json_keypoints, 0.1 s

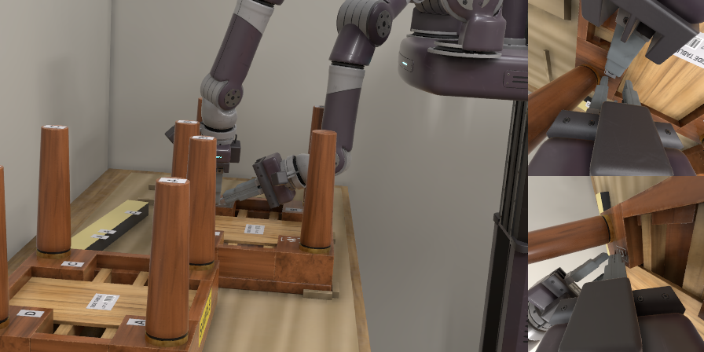R 476 75 949, 89 -14 -44, -44 1 -90, 0. L 512 89 956, 6 -27 -96, -15 95 -28, 29. Base. Camera 342 1794 1391, 4 -97 -22, -100 -5 6
{"right": {"points": [369.3, 92.6, 1001.1, 480.3, 75.2, 957.5, 471.4, 75.3, 939.6]}, "left": {"points": [504.5, 122.0, 1071.1, 508.4, 112.2, 949.1, 515.6, 65.8, 962.8]}, "base": [0.0, 0.0, 0.000]}

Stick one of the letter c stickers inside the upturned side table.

{"right": {"points": [369.4, 92.6, 1001.3, 480.3, 75.3, 957.8, 471.5, 75.4, 939.8]}, "left": {"points": [504.7, 121.9, 1068.9, 508.7, 112.3, 946.9, 516.0, 65.8, 960.7]}, "base": [0.1, 0.2, 0.000]}
